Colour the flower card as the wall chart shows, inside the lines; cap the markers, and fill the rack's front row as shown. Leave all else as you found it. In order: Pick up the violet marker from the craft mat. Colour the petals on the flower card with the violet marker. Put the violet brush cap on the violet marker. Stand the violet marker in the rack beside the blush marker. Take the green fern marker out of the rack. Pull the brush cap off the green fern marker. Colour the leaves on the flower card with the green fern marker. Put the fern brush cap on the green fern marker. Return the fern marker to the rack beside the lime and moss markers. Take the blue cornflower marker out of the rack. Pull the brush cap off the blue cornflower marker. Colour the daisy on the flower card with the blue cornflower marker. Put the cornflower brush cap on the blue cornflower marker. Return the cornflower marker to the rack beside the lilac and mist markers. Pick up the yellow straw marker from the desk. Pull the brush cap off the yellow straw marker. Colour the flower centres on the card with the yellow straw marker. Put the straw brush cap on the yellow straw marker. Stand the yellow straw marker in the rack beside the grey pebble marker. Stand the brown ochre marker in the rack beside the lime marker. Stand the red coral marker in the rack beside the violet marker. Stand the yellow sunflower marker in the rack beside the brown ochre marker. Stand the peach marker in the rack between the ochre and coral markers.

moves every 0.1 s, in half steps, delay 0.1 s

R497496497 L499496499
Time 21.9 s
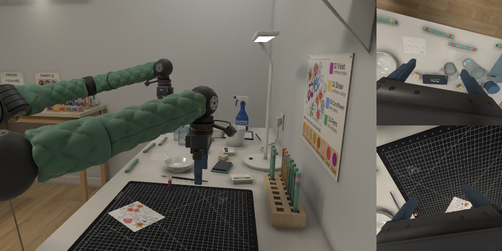C513 R510583447500600500481500402110e420541358 L470566610500600500519500598110e357537661

R497498497
L497498497
Re506500514 Le507484498
R497498500e506496514 Le507478498
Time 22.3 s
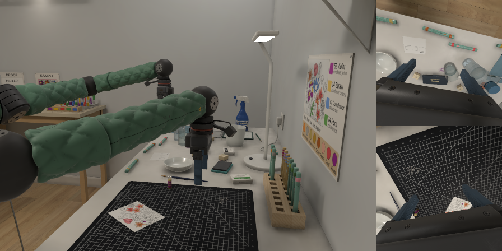C513 R510584447500600500481500402110e420542358 L470566610500600500519500598110e357537661

Re506494514 Le507474498
Re504494513 Le506472497
Re504488513 Le506468497
Re504488513 Le506466497
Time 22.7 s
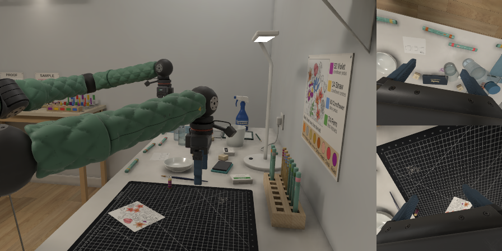C513 R509584447500600500481500402110e419538358 L470566610500600500519500598110e356531662

Re504490513 Le507466498
Re506490514 Le507464498
Re506490514 Le507462498
Re506488514 Le508462497
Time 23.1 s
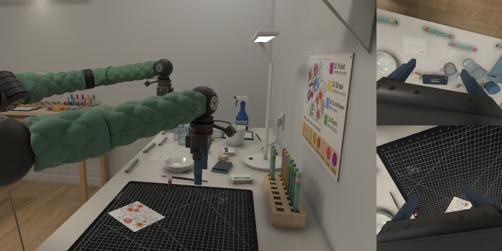C513 R509584447500600500481500402110e419535358 L470566610500600500519500598110e355527662

Re506490514 Le508464497
Re505492515 L497496500e510466498
Re505490515 Le511464497
Re505488515 Le511462497
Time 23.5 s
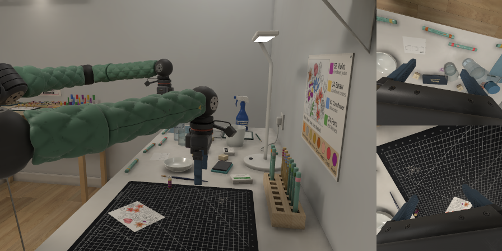C513 R509584447500600500481500402110e419532358 L470566610500600500519500598110e355521662

Re505488515 Le511460497
Re505486515 Le511458497
Re505486515 L499494499e513456496
R499496499e506492517 Le514464497
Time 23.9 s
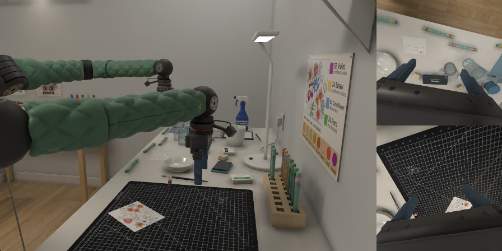C513 R509584447500600500481500402110e419527358 L470566610500600500519500598110e354512662

Re506496517 Le514474497
Re505500515 Le513482496
hold
hold
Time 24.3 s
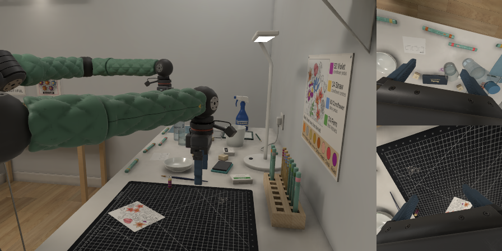C513 R510584447500600500481500402110e419525358 L470566610500600500519500598110e354510662

R496496496500500500460
R488496486500500500460
R480500475500500500460
R467504454500500500460
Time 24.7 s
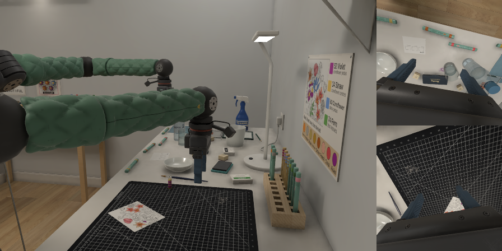C513 R508584446500600500481500402069e418525357 L470566610500600500519500598110e354510662

R454508436500500500461
R443510418e458510429
R433514405e448512419
R430514402500498500500e442510416 L496496499
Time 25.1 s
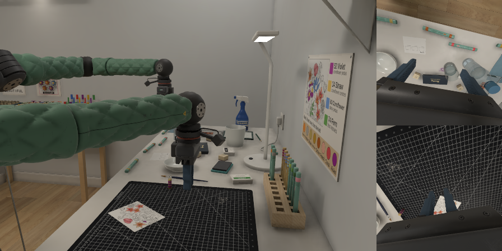C513 R498586431500600500481500402023e411527343 L470566610500600500519500598110e354510662

R429516404e438508418
R430514402
R433512402
R432514401501498501500
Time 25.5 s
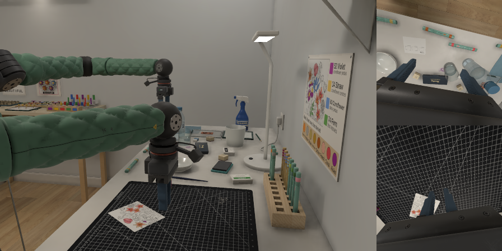C513 R484590410501600500482500402023e396528323 L470566610500600500519500598110e354510662

R430514402e427502432
R432514404
R433514405
R433514405
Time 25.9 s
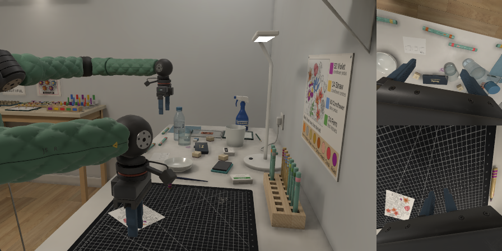C513 R469594389500600500483500401023e377529306 L470566610500600500519500598110e354510662

R430514402500498500500e417496448
R432514404e416492452
R432514404e414496456
R433520408e417498462
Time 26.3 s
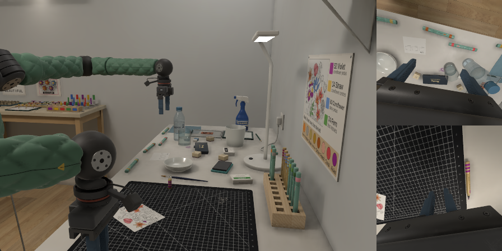C513 R455597368501600500484500401023e357528293 L470566610500600500519500598110e354509662

R441522415
R454524436
R465526453
R481520473
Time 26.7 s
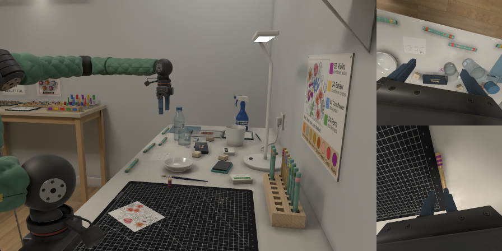C513 R443603352500600500484500401023e339527285 L470566610500600500519500598110e354509662

R491516486
hold
R499500499
hold
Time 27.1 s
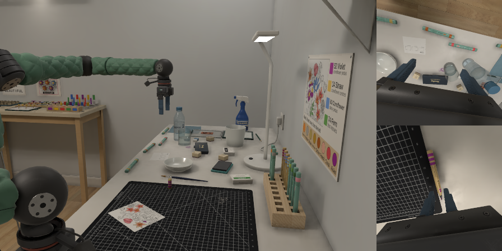C513 R442606349500600500484500401023e335528284 L470566610500600500519500598110e354509662

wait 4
R496496499
hold
hold
hold
R499502499
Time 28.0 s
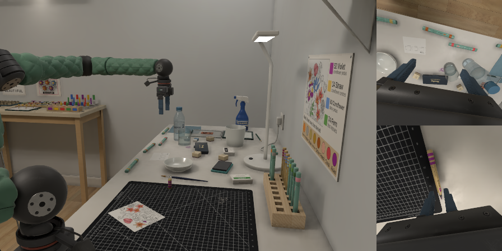C513 R441605350500600500484500401023e335528284 L470566610500600500519500598110e354509662

R500506500
R500514500
R499518499
R499522499
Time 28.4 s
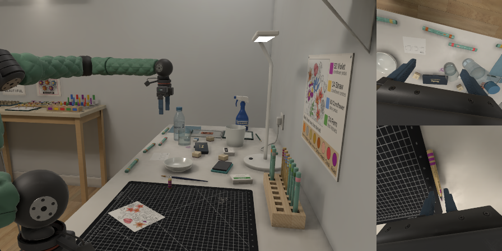C513 R442608350500600500484500401023e336529284 L470566610500600500519500598110e354509662

R500522500
R499516499
R499510499
hold
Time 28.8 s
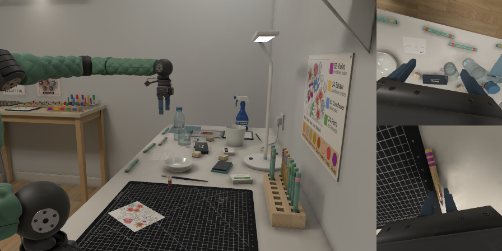C513 R442612350500600500484500401023e336530285 L470566610500600500519500598110e354509662

R497500500
R497498500500502500477
hold
R499498499500500500500
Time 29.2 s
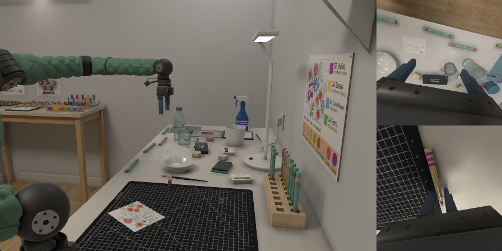C513 R442613350500600500483500401023e336530285 L470566610500600500519500598110e354509662

hold
hold
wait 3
R499492499 L498496487497506500460
R497484500 L498496473494516500460
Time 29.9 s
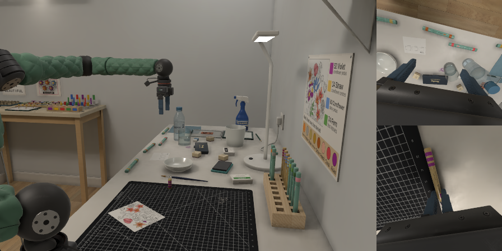C513 R442612350500600500483500401011e336530285 L470566609500600499520501598110e355509662

R500472506501496499500e511490503 L496494452490528499460
R502464516503490500500e514488503 L495494434484538499460
R506456534504478499500e524492507 L496494418482546499460
R512452554508466497500e534492511 L496496407479554496468
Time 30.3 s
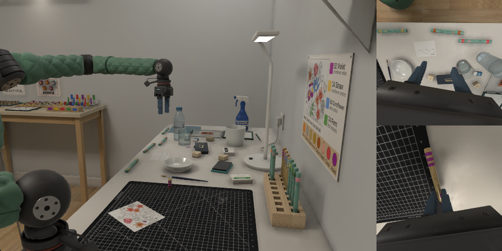C513 R443605354501600502492502400011e338528285 L470565596499599489546510588038e358507661

R518452573510454496500 L494496403476556493500e541484487
R521454593511444494500 L494494400474558492500
R523454600513440493500 L494496400476556491500
R522456599514440491500 L495492401476556488500
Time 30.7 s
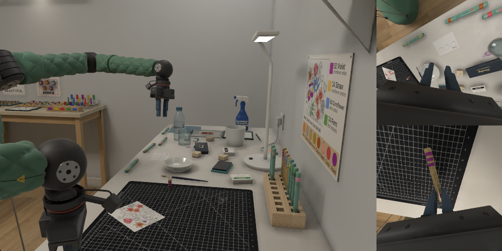C513 R447597370502600509525508404011e345527287 L469565578496597475575519563028e363505659

R523454600514438488500 L494492400473556485500
R522456599513440487500e566500533 L494492400473554482500e545480479
R522454599511440486500e567498534 L494494403474552481500e549478478
R523452600511440483500e569500538 L495492401474550478500
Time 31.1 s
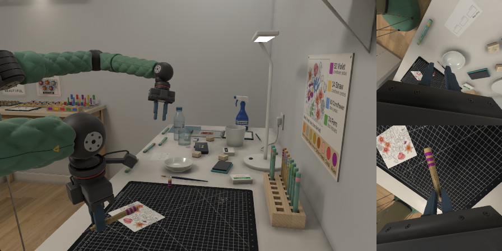C513 R452588391503598519566512426011e357527293 L469565556493591459596518524028e371502656

R523454600511440483500 L495492401473550476500
R521456596511444483500 L495492404471548475500
R521456596511448483500 L494492400471548472500e556494471
R520460589510456484500 L493492401471546469500e555496469
